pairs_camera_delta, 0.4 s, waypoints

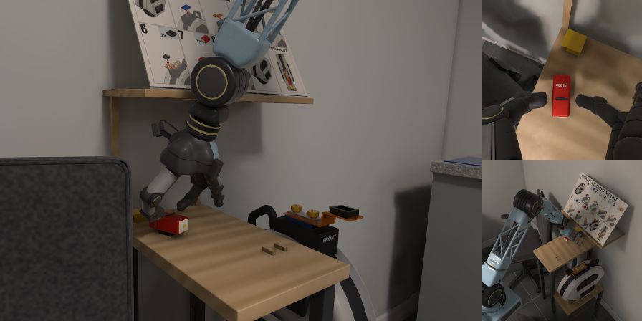R -140 101 725, -38 85 35, 51 -12 85, 46, tips 0 -36 158, 30 125 157, 0 33 160, -30 125 157. Base. Camera 1059, 3 -99 -15

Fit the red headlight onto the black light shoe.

position x=-6 y=+13 z=+4 rotation rx=+0.1 ry=+0.0 rz=+0.1 grip=+1 thumb thumb_x=+0 thumb_y=+0 thumb_z=+0 index index_x=+0 index_y=-1 index_z=+0 middle middle_x=+0 middle_y=-1 middle_z=+0 ring ring_x=+0 ring_y=+0 ring_z=+0 | base forward=+0 left=+0 turn_left=+0.0
